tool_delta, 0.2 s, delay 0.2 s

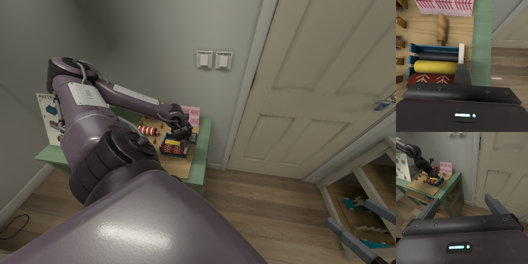R 336 348 70, -29 42 86, 95 2 31, 110. L -54 598 471, 6 88 46, 98 4 -19, 0. Base. Camera 691, 0 75 67, 100 0 0

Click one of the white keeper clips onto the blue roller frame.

R501501503500500500500 L507500488499500500500 B500500500
